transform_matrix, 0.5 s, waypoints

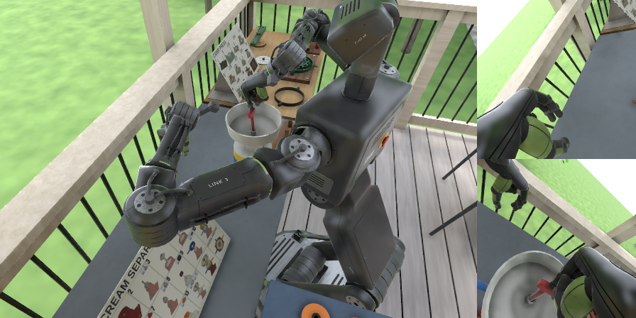R 337 9 374, 0 0 -100, 95 32 1, 0, tips 21 44 80, 17 48 125, 6 44 75, -10 40 66, -23 38 60. L 423 258 311, -1 0 -100, -98 18 1, 33, tips 15 -22 124, 23 -70 125, 6 -71 125, -10 -40 66, -21 -39 60. Base. Camera -175 636 964, 47 -51 -72, -74 -67 -1
right matrix: -0.322 0.947 0.005 0.337 0.947 0.322 0.004 0.009 0.003 0.006 -1.000 0.374; gripper: 0.000; thumb: 0.021 0.044 0.080; index: 0.017 0.048 0.125; middle: 0.006 0.044 0.075; ring: -0.010 0.040 0.066; little: -0.023 0.038 0.060
left matrix: -0.183 -0.983 -0.009 0.423 -0.983 0.183 -0.002 0.258 0.004 0.008 -1.000 0.311; gripper: 0.033; thumb: 0.015 -0.022 0.124; index: 0.023 -0.070 0.125; middle: 0.006 -0.071 0.125; ring: -0.010 -0.040 0.066; little: -0.021 -0.039 0.060
base: 0.000 0.000 0.000

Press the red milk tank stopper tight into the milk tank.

right matrix: -0.323 0.947 -0.002 0.331 0.947 0.323 -0.003 0.004 -0.002 -0.003 -1.000 0.371; thumb: 0.022 0.045 0.080; index: 0.016 0.052 0.125; middle: 0.006 0.043 0.075; little: -0.022 0.038 0.061
left matrix: -0.183 -0.983 -0.009 0.423 -0.983 0.183 -0.001 0.257 0.003 0.008 -1.000 0.311; gripper: 0.034; middle: 0.006 -0.072 0.125; ring: -0.010 -0.040 0.065
base: 0.000 0.000 -0.001
